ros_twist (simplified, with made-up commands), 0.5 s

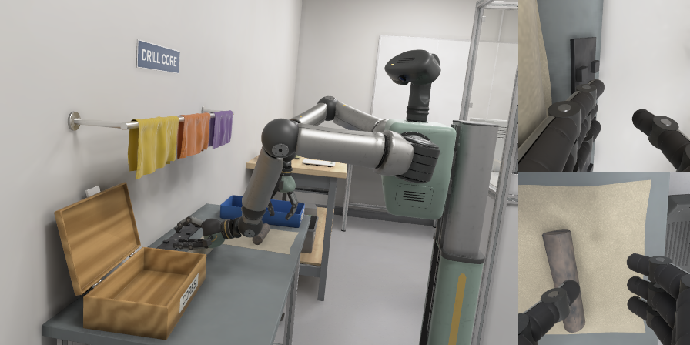R 475 -174 96, 0 0 -100, -100 -2 0, 44, tips 0 -32 145, 23 30 147, 0 30 147, -23 30 146. L 734 150 55, 94 1 -33, 33 1 94, 32, tips 0 36 142, 23 -9 155, 0 -14 156, -23 -9 155. Base. Camera 209 1460 534, 21 -96 -17, -97 -23 7

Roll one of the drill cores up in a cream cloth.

right_twist: {linear: {x: 0.000, y: 0.000, z: 0.000}, angular: {x: 0.00, y: 0.00, z: 0.00}}
right_gripper: {position: 0.044}
right_thumb: {thumb_x: 0.000, thumb_y: 0.000, thumb_z: 0.000}
right_index: {index_x: 0.000, index_y: 0.000, index_z: 0.000}
right_middle: {middle_x: 0.000, middle_y: 0.000, middle_z: 0.000}
right_ring: {ring_x: 0.000, ring_y: 0.000, ring_z: 0.000}
left_twist: {linear: {x: 0.006, y: 0.000, z: 0.006}, angular: {x: -0.01, y: -0.01, z: -0.01}}
left_gripper: {position: 0.035}
left_thumb: {thumb_x: 0.000, thumb_y: 0.000, thumb_z: 0.000}
left_index: {index_x: 0.000, index_y: 0.000, index_z: 0.000}
left_middle: {middle_x: 0.000, middle_y: 0.000, middle_z: 0.000}
left_ring: {ring_x: 0.000, ring_y: 0.000, ring_z: 0.000}
cmd_vel: {linear: {x: 0.000, y: 0.000}, angular: {z: 0.000}}
